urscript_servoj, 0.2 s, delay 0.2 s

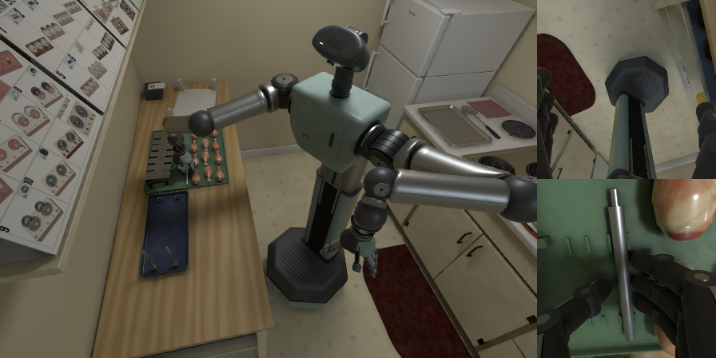R joints 83 13 119 76 63 0 30, 420 -586 23, -2 1 -100, -85 52 2, 17, tips 0 -22 144, 23 13 146, 0 13 147, -23 13 147. L joints 156 67 -140 138 -84 24 -90, 354 341 331, 0 0 -100, 48 -88 0, 126, tips 0 76 145, 23 -74 147, 0 -74 147, -23 -74 147. Torso joints 869. Base. Camera 800 462 1106, -46 -49 -74, -74 67 1
servoj([1.4426, 0.2283, 2.0732, 1.3343, 1.0914, 0.0001, 0.5281]) # right
rq_move(220) # right
set_thumb([0.000, -0.022, 0.144]) # right
set_index([0.023, 0.013, 0.146]) # right
set_middle([0.000, 0.013, 0.147]) # right
set_ring([-0.023, 0.013, 0.147]) # right
servoj([2.7244, 1.1771, -2.4423, 2.4078, -1.4604, 0.4184, -1.5668]) # left
rq_move(0) # left
set_thumb([0.000, 0.076, 0.145]) # left
set_index([0.023, -0.074, 0.147]) # left
set_middle([0.000, -0.074, 0.147]) # left
set_ring([-0.023, -0.074, 0.147]) # left
set_torso([0.869])
set_base([0.000, 0.000, 0.0000])

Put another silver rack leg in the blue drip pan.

servoj([1.4382, 0.2324, 2.0763, 1.3255, 1.0900, 0.0032, 0.5320]) # right
rq_move(235) # right
set_thumb([0.000, -0.026, 0.147]) # right
set_index([0.023, 0.000, 0.141]) # right
set_middle([0.000, 0.001, 0.141]) # right
set_ring([-0.023, 0.000, 0.142]) # right
servoj([2.7226, 1.1734, -2.4412, 2.4064, -1.4583, 0.4196, -1.5654]) # left
